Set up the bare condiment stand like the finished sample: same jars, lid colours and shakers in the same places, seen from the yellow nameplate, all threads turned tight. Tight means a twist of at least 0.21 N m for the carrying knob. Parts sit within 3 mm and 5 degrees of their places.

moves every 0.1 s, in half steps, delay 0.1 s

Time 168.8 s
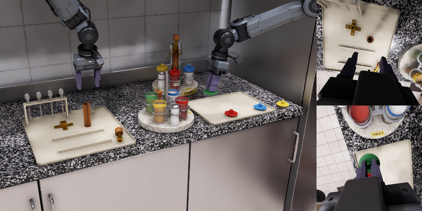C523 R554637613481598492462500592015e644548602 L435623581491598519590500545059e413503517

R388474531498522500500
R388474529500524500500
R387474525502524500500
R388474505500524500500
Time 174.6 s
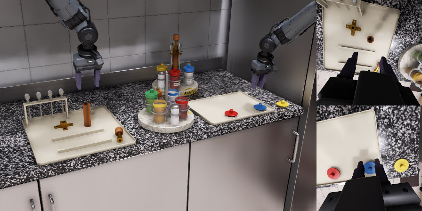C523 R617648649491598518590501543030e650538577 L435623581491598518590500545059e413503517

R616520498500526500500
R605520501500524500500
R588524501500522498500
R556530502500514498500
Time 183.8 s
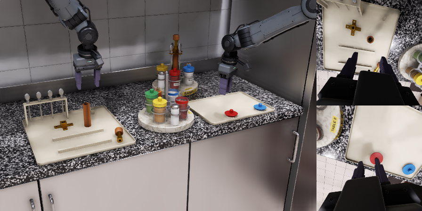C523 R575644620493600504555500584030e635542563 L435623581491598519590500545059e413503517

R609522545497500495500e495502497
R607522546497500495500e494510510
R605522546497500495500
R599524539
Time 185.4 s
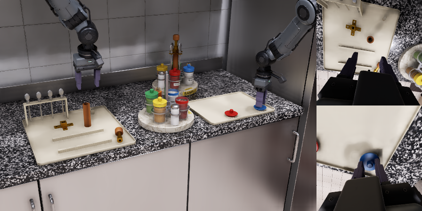C523 R617666637500600500555500583030e635548576 L435623581491598519590500545059e413503517

hold
R500500500500500500479
hold
hold
hold
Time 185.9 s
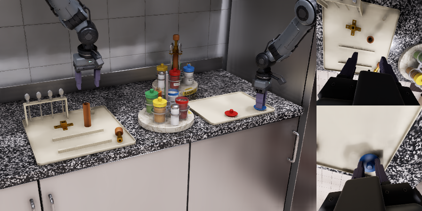C523 R617667637500600500555500584030e634548577 L435623581491598519590500545059e413503517

hold
hold
hold
hold
R500482500
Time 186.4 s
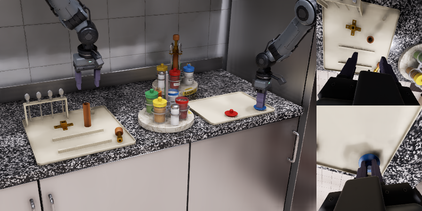C523 R617667637500600500555500584015e634548577 L435623581491598519590500545059e413503517

R498460500
R491436498
R476422495
R444430490e484490458
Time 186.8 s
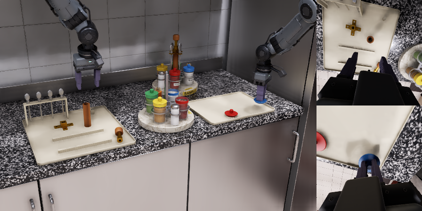C523 R616656637500600500555500584015e636546572 L435623581491598519590500545059e413503517

R413448487
R392468483
R387480482
R387484482
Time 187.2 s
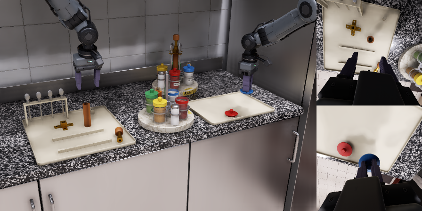C523 R596646634500600500555500583015e633545566 L435623581491598518590500545059e413503517

R388484484
R387484482
R387482482
R389482482
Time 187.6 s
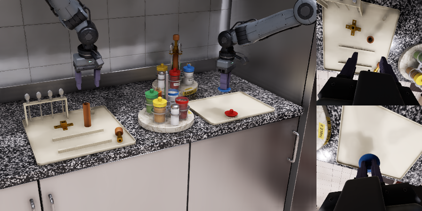C523 R571642630500600500555500583015e632548573 L435623581491598519590500545059e413503517

R389484482
R387484480
R387484482
R387482482
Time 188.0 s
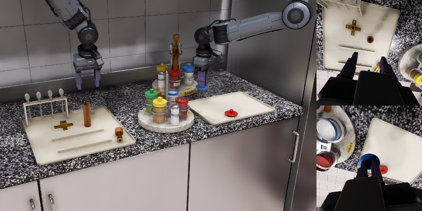C523 R546638626500600500555500583015e626555587 L435623581491598519590500545059e413503517

R389482482
R398486482
R411492485
R442506490
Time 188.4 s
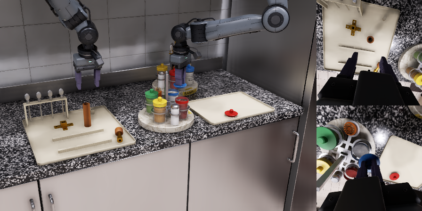C523 R523635622500600500555500584015e609560597 L435623581491598519590500545059e413503517

R474518496
R493516497
hold
hold
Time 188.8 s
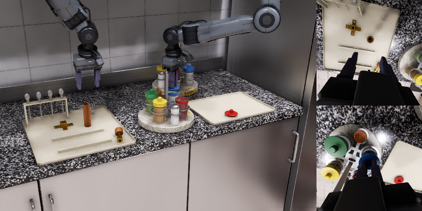C523 R517638621500600500555500584015e602561599 L435623581491598518590500545059e413503517

hold
R502504500
R502510500
R502512500
R500510500
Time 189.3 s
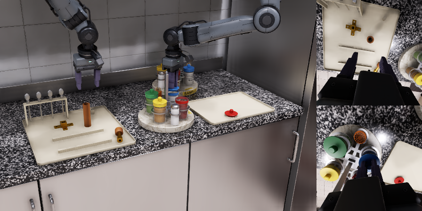C523 R517639621500600500555500584015e602561598 L435623581491598519590500545059e413503517

R500510500500500502500
R500512500
R502514500
R500514500
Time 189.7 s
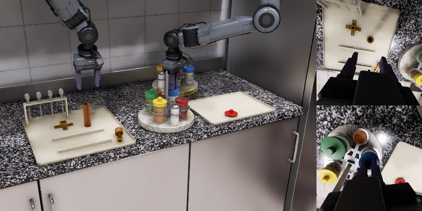C523 R517641621499600500555500584015e601561598 L435623581491598519590500545059e413503517

hold
hold
R500506500
R500500500500500500510
hold
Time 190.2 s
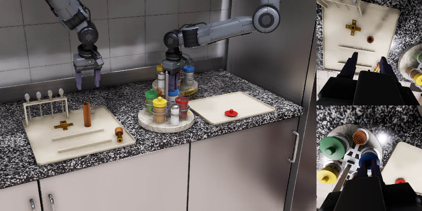C523 R517641621499600500555500584015e601561598 L435623581491598518590500545059e413503517

hold
hold
R500496500
R500482500
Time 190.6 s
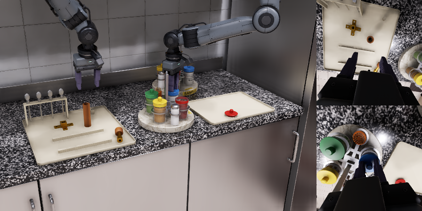C523 R517641621499600500555500584025e601561598 L435623581491598519590500545059e413503517

R504466499
R524458499
R549462499
R578492499
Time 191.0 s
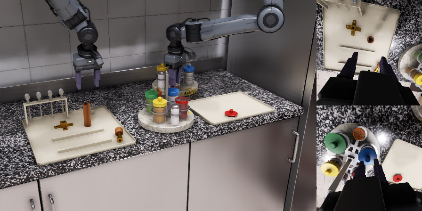C523 R521634621499600500555500584025e605561598 L435623581491598519590500545059e413503517

R598524498500500500505
R608540496
R610540496
R608538498
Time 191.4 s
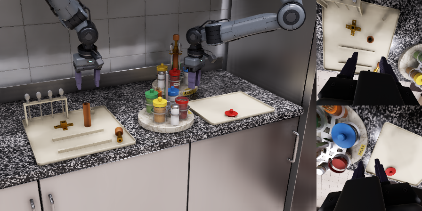C523 R542638620499600500555500584030e622557591 L435623581491598518590500545059e413503517

R608540498
R608540498
R608540496
R598540496
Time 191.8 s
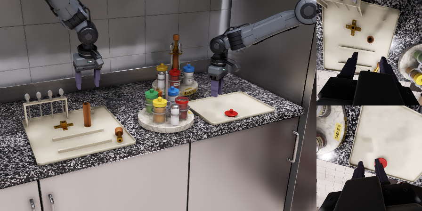C523 R567647620499600500555500584030e634550580 L435623581491598518590500545059e413503517

R580540498
R549538499500500498500
R520532500
R502518502
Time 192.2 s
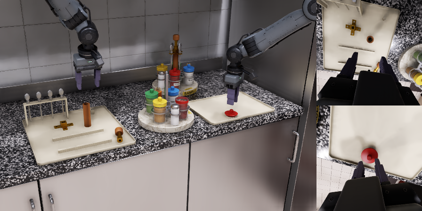C523 R582656619500600500555500584030e640546576 L435623581491598518590500545059e413503517

hold
hold
hold
R498520500
R498538500
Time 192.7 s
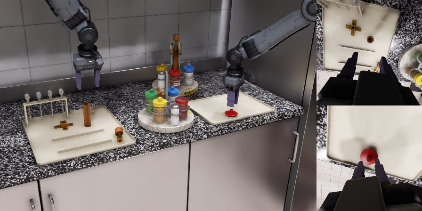C523 R582657619500600500555500584030e639546577 L435623581491598518590500545059e413503517

R498540500
R500536500
R500522500
hold
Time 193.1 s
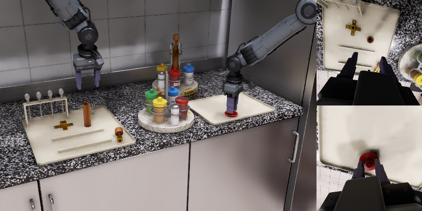C523 R582666619500600500555500584030e635549580 L435623581491598518590500545059e413503517

hold
R500500500500500500479
hold
hold
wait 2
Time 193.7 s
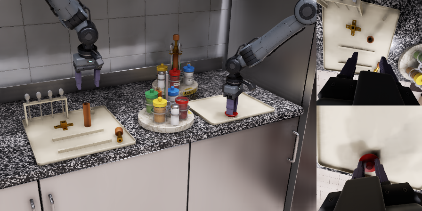C523 R582667619500600500555500584030e635550580 L435623581491598519590500545059e413503517

hold
hold
hold
R500480500
R500458500
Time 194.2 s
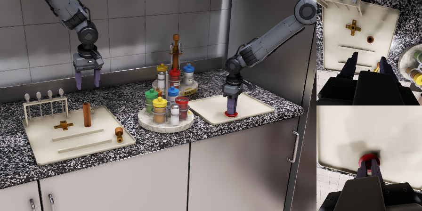C523 R581667619500600500555500584015e635550580 L435623581491598519590500545059e413503517

R500432500
R495412497
R475404491
R451408482
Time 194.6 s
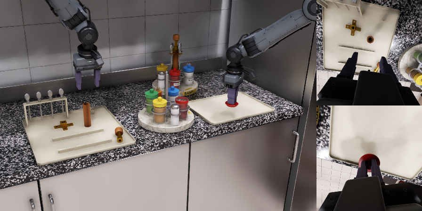C523 R581652619500600500555500584015e641545575 L435623581491598519590500545059e413503517

R420438471
R399468463
R391486461
R390492459
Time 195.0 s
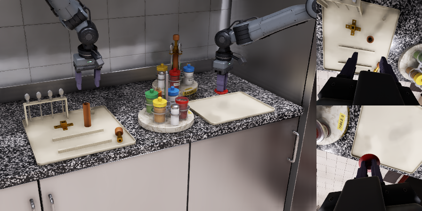C523 R565638613500600500555500584015e641546581 L435623581491598519590500545059e413503517

R388494458
R388494458
R397492462
R412494466
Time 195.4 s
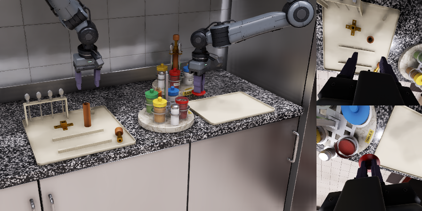C523 R540637604500600500555500584015e626556595 L435623581491598519590500545059e413503517

R441504476
R466512487
R487510495
hold
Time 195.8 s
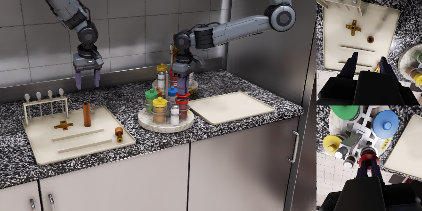C523 R526637599500600500555500584015e613560597 L435623581491598518590500545059e413503517

hold
hold
R502502502
R504504501
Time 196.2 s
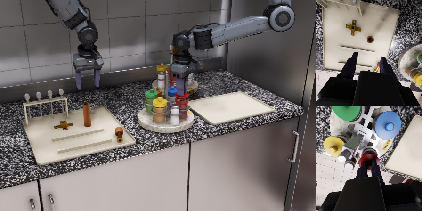C523 R526638599500600500555500584015e612560597 L435623581491598519590500545059e413503517

R504504501502500502500
R500506500
R500508500500500500500
R500510500
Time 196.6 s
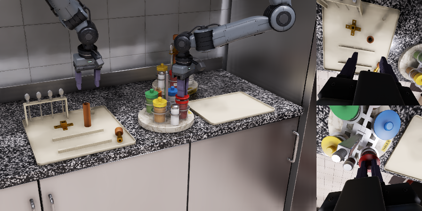C523 R526639599499600501555500584015e613560597 L435623581491598519590500545059e413503517

R500512500
R500512500
R500514500
R500514500
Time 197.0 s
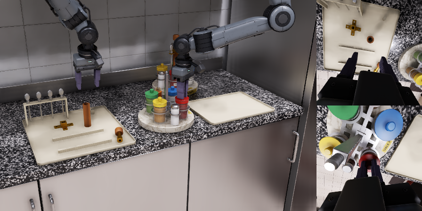C523 R526641599500600501555500584015e612560595 L435623581491598519590500545059e413503517

hold
hold
R502506500
R502502500500500500510
R500500500
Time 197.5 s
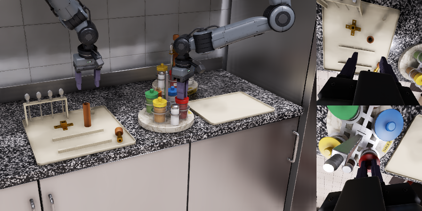C523 R526641599499600500555500584015e612560595 L435623581491598518590500545059e413503517

hold
hold
R500496500 L498502502500500500483
R500480500 L493514514502500502500
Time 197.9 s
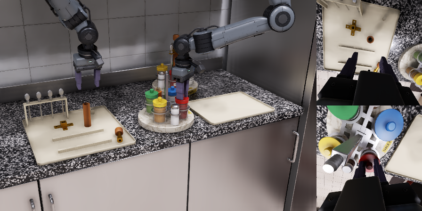C523 R526641599500600500555500584025e612560595 L435623581491598518590500545059e413503517

R502460502 L486528528
R506432507502496500500 L479546544505500503500
R510410518502488498500 L476556550507500505500
R526408541505472495500 L485552534
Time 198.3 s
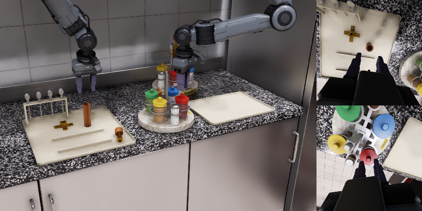C523 R527629600500600501553499585025e614560600 L431631588489597521590500545042e414509520

R537420557506458492500 L492540512502500502500
R526454543505470495500e518490543 L498522502
R509486514e498496527 L500508498
Re490500519
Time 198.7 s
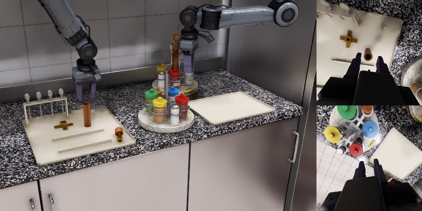C523 R533616609502600505533494594025e620558613 L430638591488597523590500545042e417517523

hold
R511490520502488500540e503494522
R533466556504462499540e534484531
R547450580504446501540e565478506
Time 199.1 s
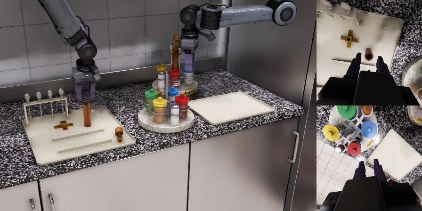C523 R534613612502600506525494597025e619557617 L430638591488597523590500545042e417517523

R545450574500446508540e571484451 L502500502
R537456563497450515540
R529462557494456520540
R526466550492464520534
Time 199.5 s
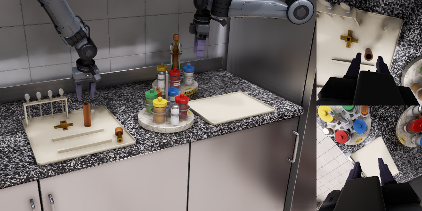C523 R544602628491600504486495599053e632554606 L430638591488597523590500545042e417517523

R527472545490468519500
R529472547490466519500
R531472546487464523500
R528482541486468522500e391508488
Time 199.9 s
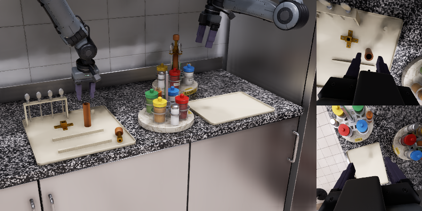C523 R550595639476597491460499592080e615554573 L430638591488597523590500545042e417517523

R514506526491478514500e440508514
R507518513495488507500e469506509
R502514502e486502503
hold
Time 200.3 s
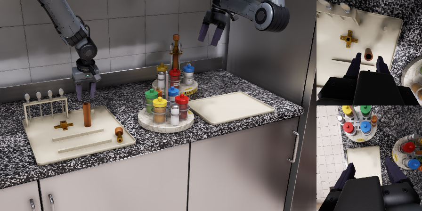C523 R553596644468593481447500585080e598556572 L430638591488597523590500545042e417517523

hold
hold
L500520502
L498540502
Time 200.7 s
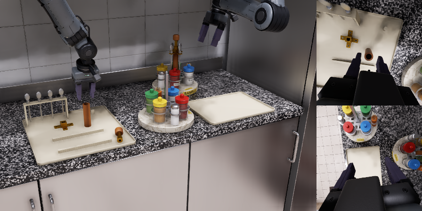C523 R553597643468593481448500585080e598556572 L430639591488597523590500545042e417517523

L500554502500498498500
L500556500
L500550500
L500540500
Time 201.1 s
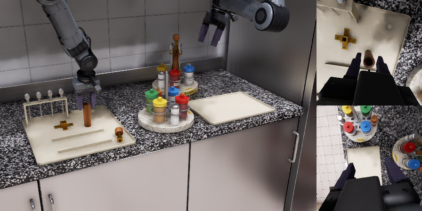C523 R553596643468593481448500585080e598556572 L430651591489597523589500545042e421525526

L500522500
L500506500
hold
L500500500500500502477
L500500500
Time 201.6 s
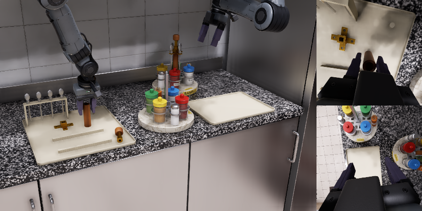C523 R553596643468593481448500585080e598555572 L430655591489597523589500545042e424528528

hold
hold
hold
hold
